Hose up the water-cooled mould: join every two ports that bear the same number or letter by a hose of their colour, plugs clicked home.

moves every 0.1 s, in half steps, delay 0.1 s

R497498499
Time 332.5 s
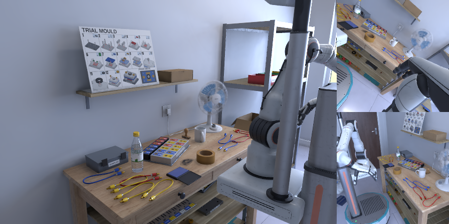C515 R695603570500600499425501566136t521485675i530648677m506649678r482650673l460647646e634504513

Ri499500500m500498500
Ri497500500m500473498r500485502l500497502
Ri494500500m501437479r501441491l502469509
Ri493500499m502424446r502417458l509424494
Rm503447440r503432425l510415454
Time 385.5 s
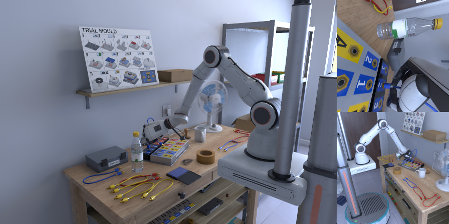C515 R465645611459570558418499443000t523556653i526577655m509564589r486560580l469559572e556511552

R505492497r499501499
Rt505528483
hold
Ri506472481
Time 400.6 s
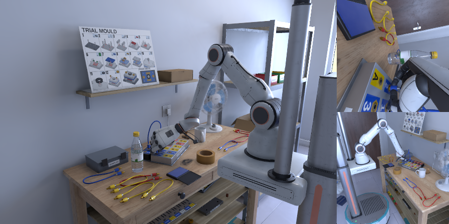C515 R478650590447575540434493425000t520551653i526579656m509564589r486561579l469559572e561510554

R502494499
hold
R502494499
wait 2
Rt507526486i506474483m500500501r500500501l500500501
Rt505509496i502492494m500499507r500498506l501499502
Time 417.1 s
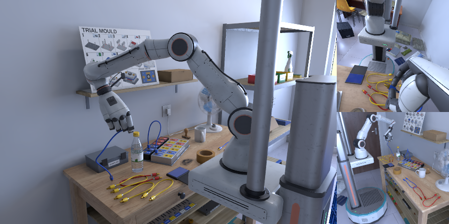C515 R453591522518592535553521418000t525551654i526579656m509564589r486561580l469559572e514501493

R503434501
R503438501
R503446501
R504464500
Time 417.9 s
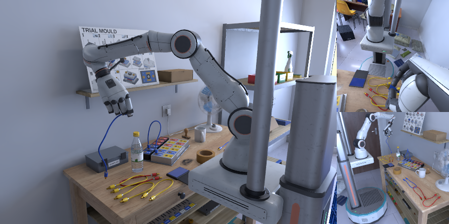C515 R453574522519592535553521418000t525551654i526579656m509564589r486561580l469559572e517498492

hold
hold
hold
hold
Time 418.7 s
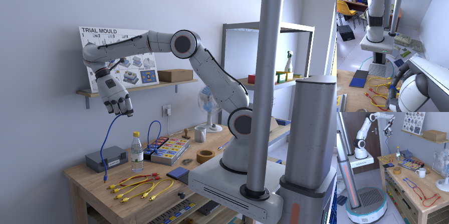C515 R453574522519592535553520418000t525551654i526579656m509564589r486561580l469559572e517498492

hold
hold
hold
hold
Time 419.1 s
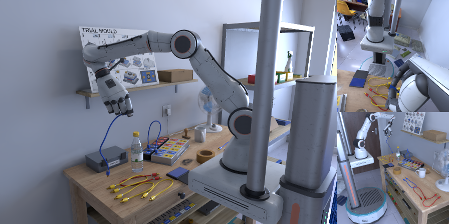C515 R453574522519592535553520418000t525551654i526579656m509564589r486561580l469559572e517498492

hold
hold
hold
hold
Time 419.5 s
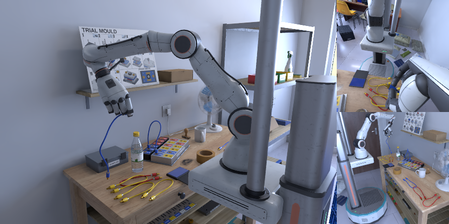C515 R453574522519592535553520418000t525551654i526579656m509564589r486561580l469559572e517498492

hold
hold
hold
hold
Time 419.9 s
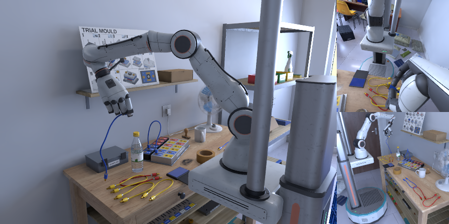C515 R453574522519592535553520418000t525551654i526579656m509564589r486561580l469559572e517498492

hold
hold
hold
hold
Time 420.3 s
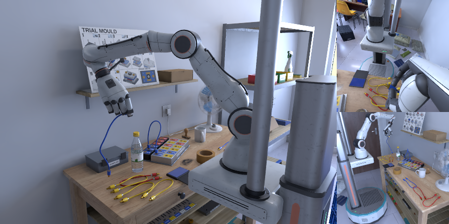C515 R453574522519592535553520418000t525551654i526579656m509564589r486561580l469559572e517498492

hold
hold
hold
hold
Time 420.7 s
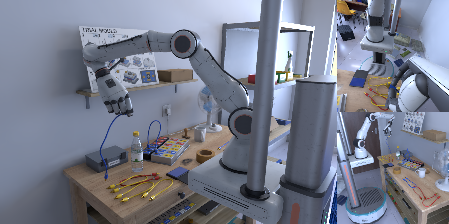C515 R453574522519592535553520418000t525551654i526579656m509564589r486561580l469559572e517498492

hold
hold
hold
hold
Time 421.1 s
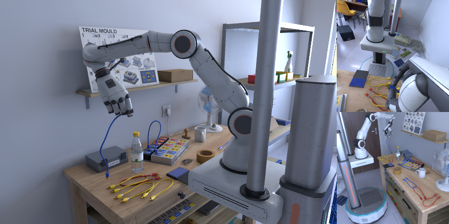C515 R453574522519592535553520418000t525551654i526579656m509564589r486561580l469559572e517498492

hold
hold
hold
hold
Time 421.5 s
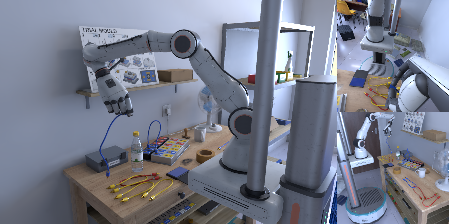C515 R453574522519592535553520418000t525551654i526579656m509564589r486561580l469559572e517498492

hold
hold
hold
hold
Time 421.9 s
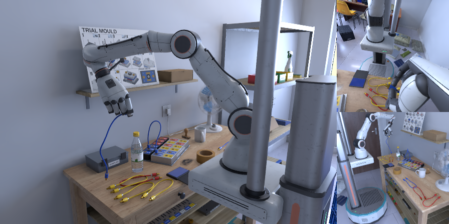C515 R453574522519592535553520418000t525551654i526579656m509564589r486561580l469559572e517498492

hold
hold
hold
hold
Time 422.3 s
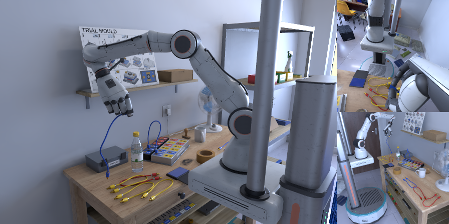C515 R453574522519592535553520418000t525551654i526579656m509564589r486561580l469559572e517498492

hold
hold
hold
hold
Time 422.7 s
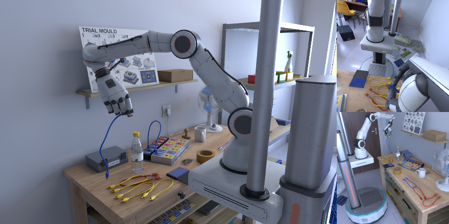C515 R453574522519592535553520418000t525551654i526579656m509564589r486561580l469559572e517498492

hold
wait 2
R505464497495504507500
R505432493490510515500
R508428493486514524500
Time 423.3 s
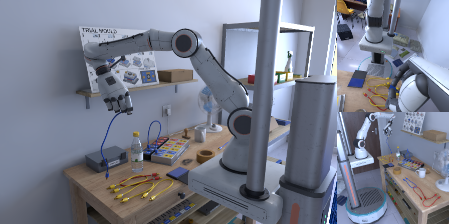C515 R453570522516593533551520416000t525551654i526579656m509564589r486561580l469559572e518497492

R505448493486514528500
R503460494487516530500
R502466495486516533500t503528484i505473482
R501472497486514533500
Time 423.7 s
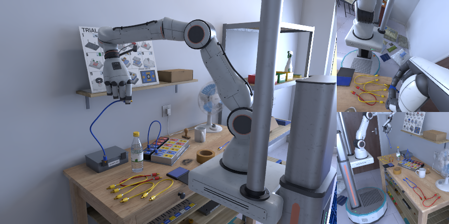C515 R452559519499598522536521409000t525551654i526579656m509564589r486561580l469559572e529490492

R497474499488516532500t503525486i505476484m500500499l500500499
R494476501487518530500t503528483i505473481
R492478507487518530500t503529482i506472480
R491482512487518530500l501500500
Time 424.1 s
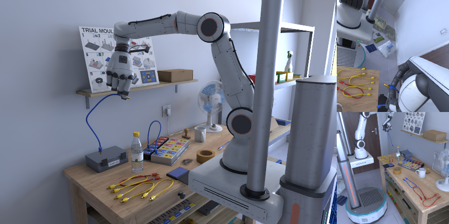C515 R450554519478597514520518404000t525551655i526579656m509564588r486561579l468559572e541484490

R489486517489520529500
R488488525489522529500m500500501
R489490529490522528500
R490494535492524527500
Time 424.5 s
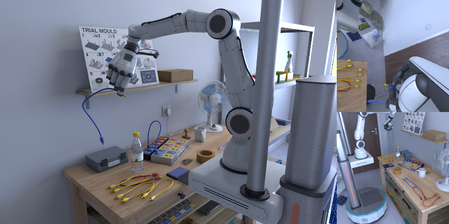C515 R446552523460591510500512401000t525551654i526579656m509564589r486561579l469559572e549481489

R493496541493526524500
R497498549495528523500
R499498556497530524500
R503498560499530523500
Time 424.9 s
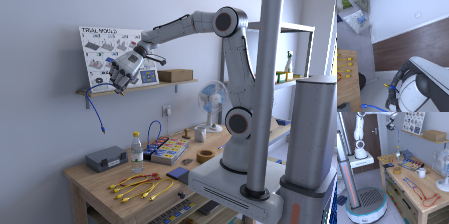C515 R443551533447583515479504402000t525551654i526579656m509564589r486561579l469559572e555480488

R510498563501530522500
R516498566504530520500
R520498569505532518500
R527500570504534516500
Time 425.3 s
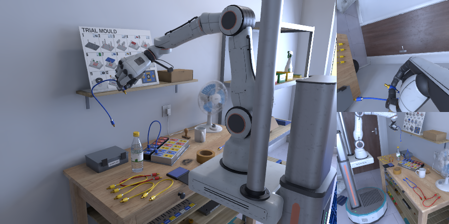C515 R444550548439574529457500410000t525551654i526579656m509564589r486561579l469559572e561479486

R533498573506534515500
R541498575509534513500
R548498574511536512500
R556500572510536510500
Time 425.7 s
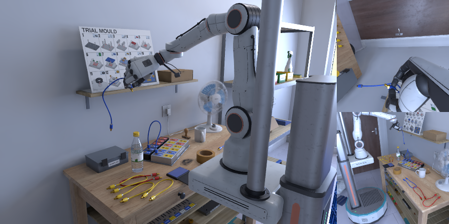C515 R451550565441566547435497424000t525551654i526579656m509564589r486561579l469559572e565478482

R563500568509534509500
R569498567510536506500
R574498564511538503500
R579498557511536503500
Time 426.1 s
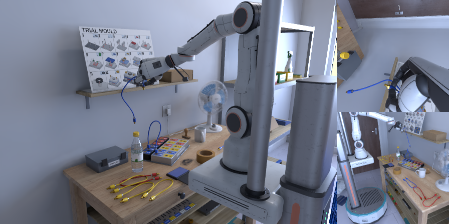C515 R466550582453559566418497443000t525551654i526579656m509564589r486561579l469559572e570477476

R584502552510534501500
R588506548509534500500
R589510542508534498500
R590520535506534494500
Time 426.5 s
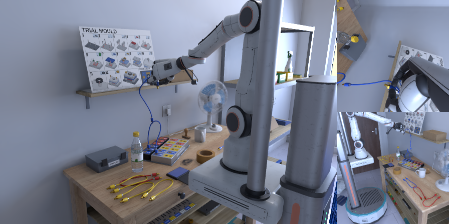C515 R485550594470553579406499466000t525551654i526579656m509564589r486561579l469559572e573478469

R584532529501532493500
R566552521491524491500
R545572512482516487500
R522584506479510487500
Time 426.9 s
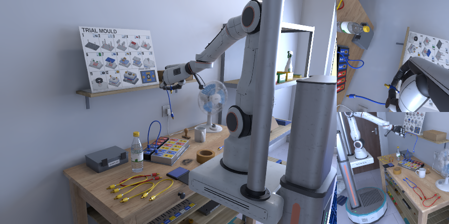C515 R503560600489557581401503485000t525551654i526579656m509564589r486561579l469559572e574478466

R505586502481504490500
R498576501488500495500
R500562500495500498500
R501548497497500499500
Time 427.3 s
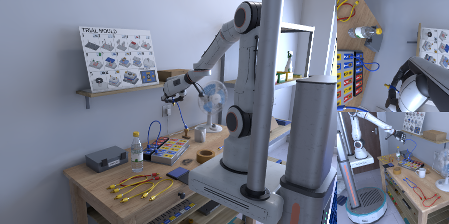C515 R505578601495567574401507487000t525551654i526579656m509564589r486561579l469559572e571477475

R501536497
R502520499t503528484i506473481m500500499
Rt502524486i505476484m500501498r500501498l500501499
Rt501520489i504480487m500501497r500501497l500501498
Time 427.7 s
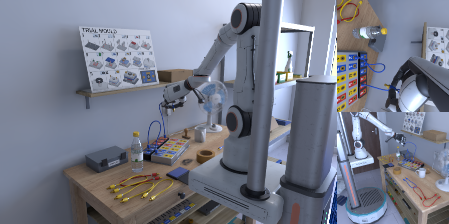C515 R505585600495567574401507487000t525551655i526579656m509564588r486562579l469560571e569478480

Rt500515492i503484490m500501497r499501497l500501498
Rt500513494i502486492m500500499r499501499l501500500
Rm500500501r500500501
R499498498
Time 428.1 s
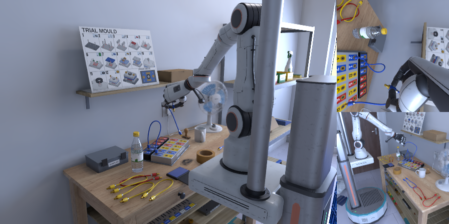C515 R505585600495567574401507487000t524551655i526580657m509565586r485562577l468561570e569478480

Rm500499502r500499501l501499502
R499500498
hold
hold
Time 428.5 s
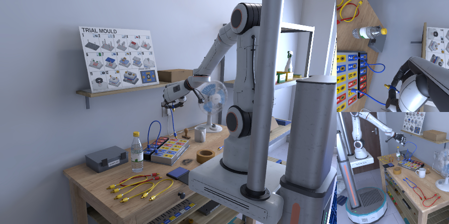C515 R504585600495567574401507487000t524551655i526580657m509564588r486561579l469560572e569478480

hold
hold
hold
hold
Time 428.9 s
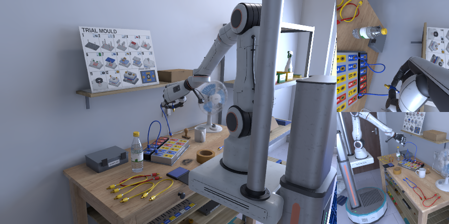C515 R504585600495567574401507487000t524551655i526580657m509564588r486561579l469559572e569478480

hold
hold
hold
hold
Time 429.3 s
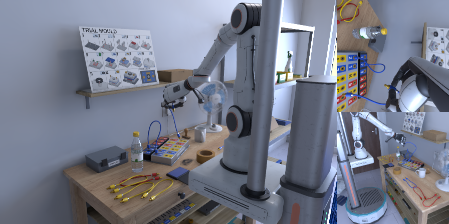C515 R504585600495567574401507487000t524551655i526580657m509564588r486561579l469559572e569478480

hold
hold
hold
hold
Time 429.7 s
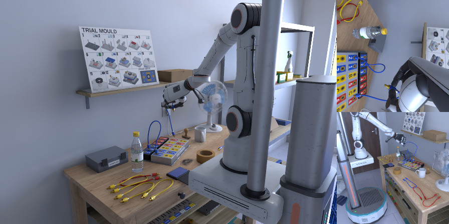C515 R504585600495567574401507487000t524551655i526580657m509564588r486561579l469559572e569478480

hold
hold
hold
hold
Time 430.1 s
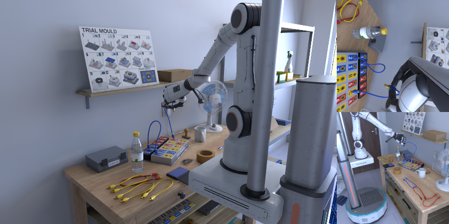C515 R504585600495567574401507487000t524551655i526580657m509564588r486561579l469559572e569478480

hold
hold
hold
hold
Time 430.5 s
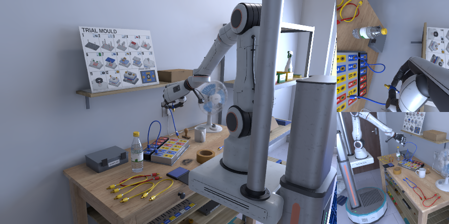C515 R504585600495567574401507487000t524551655i526580657m509564588r486561579l469559572e569478480

hold
hold
hold
hold
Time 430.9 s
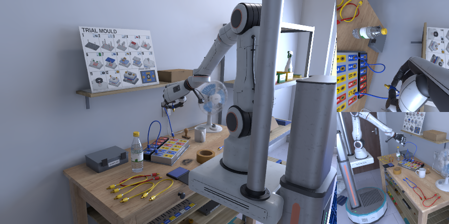C515 R504585600495567574401507487000t524551655i526580657m509564588r486561579l469559572e569478480

hold
hold
hold
hold
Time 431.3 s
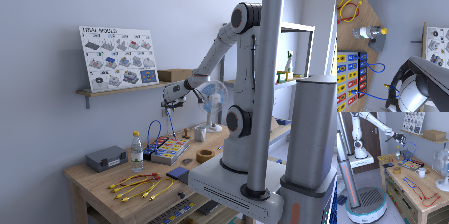C515 R504585600495567574401507487000t524551655i526580657m509564588r486561579l469559572e569478480

hold
hold
hold
hold
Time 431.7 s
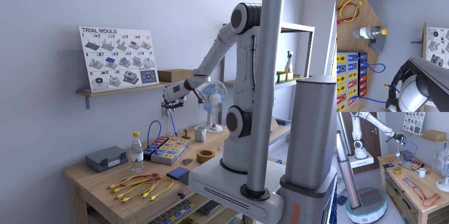C515 R504585600495567574401507487000t524551655i526580657m509564588r486561579l469559572e569478480

hold
hold
hold
hold
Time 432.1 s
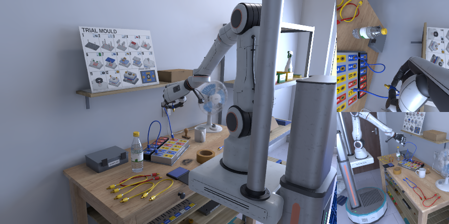C515 R504585600495567574401507487000t524551655i526580657m509564588r486561579l469559572e569478480

hold
hold
hold
hold
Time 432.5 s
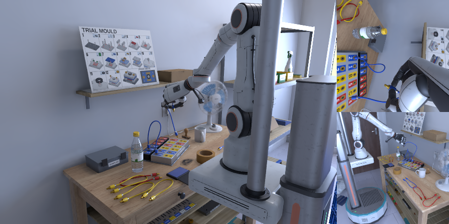C515 R504585600495567574401507487000t524551655i526580657m509564588r486561579l469559572e569478480

hold
hold
hold
hold
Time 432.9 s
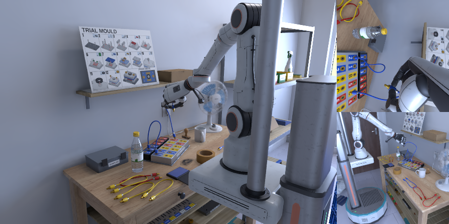C515 R504585600495567574401507487000t524551655i526580657m509564588r486561579l469559572e569478480

hold
hold
hold
hold
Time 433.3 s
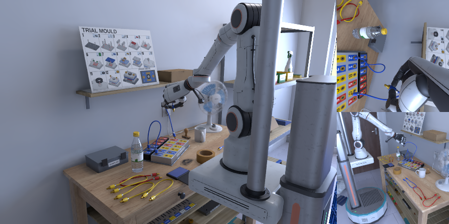C515 R504585600495567574401507487000t524551655i526580657m509564588r486561579l469559572e569478480

hold
hold
hold
hold
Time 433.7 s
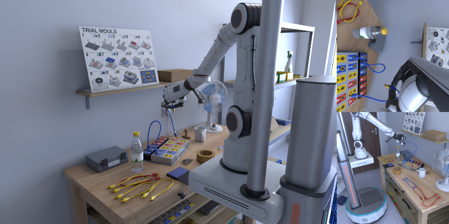C515 R504585600495567574401507487000t524551655i526580657m509564588r486561579l469559572e569478480

hold
hold
hold
hold
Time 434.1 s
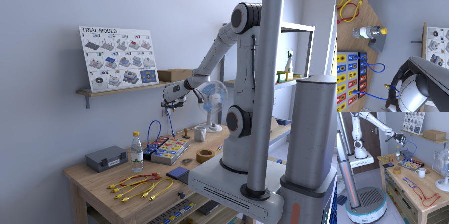C515 R504585600495567574401507487000t524551655i526580657m509564588r486561579l469559572e569478480

hold
hold
hold
hold
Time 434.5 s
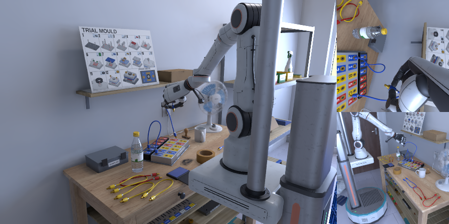C515 R504585600495567574401507487000t524551655i526580657m509564588r486561579l469559572e569478480

hold
hold
hold
hold
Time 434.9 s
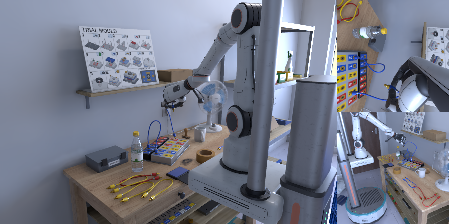C515 R504585600495567574401507487000t524551655i526580657m509564588r486561579l469559572e569478480

hold
hold
hold
hold
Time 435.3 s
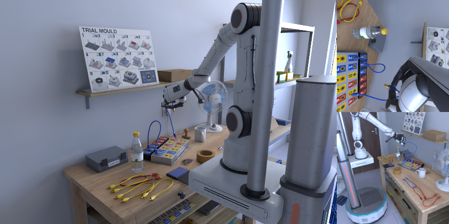C515 R504585600495567574401507487000t524551655i526580657m509564588r486561579l469559572e569478480

R501510486
R502524471
R504536457
R501544456t501515493i503485491m500500501
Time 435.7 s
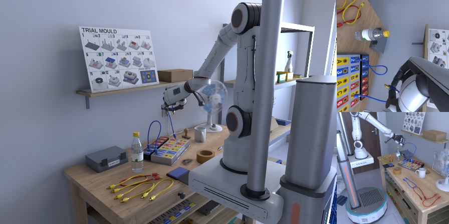C515 R505588596495567574401507487000t524551655i526580657m509564588r486561579l469559572e569478479

R490560474499500498500
R479572495t502518491i504482489
R464572509
R454562512
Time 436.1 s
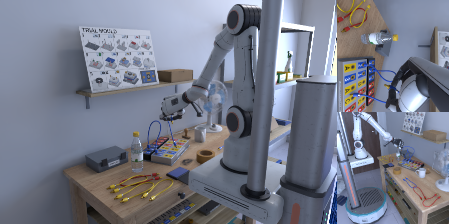C515 R501602592496568574401508487000t524551655i526579657m509564589r486561579l469559572e567478485

R445556512t502521489i505479487
R439552513t502524486i505477484
R435546515t503527484i506474482
R435544515t504530482i507472480
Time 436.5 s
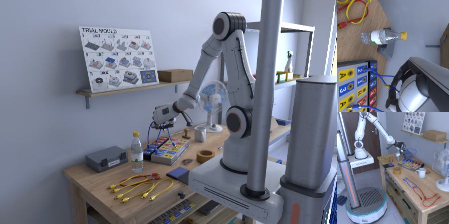C515 R489615595496568574401508488000t524551655i526579657m509564589r486561579l469559572e557482499

R435544515
R434546513
R437546514t503529482
R439548513
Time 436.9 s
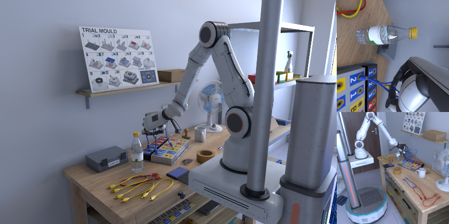C515 R475625599497568574401508488000t525551655i526579657m509564589r486561579l469559572e545489510

R445548512t505532481i507471480
R453550510
R465546508
R480538504
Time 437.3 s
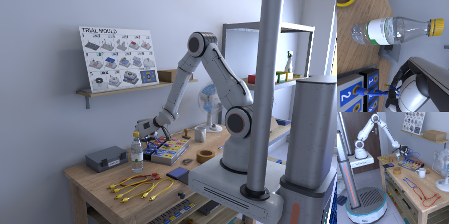C515 R464637602497568574401509488000t525551655i526579657m509564589r486561579l469559572e535498518

R488532502
R492528502
R495516503
hold
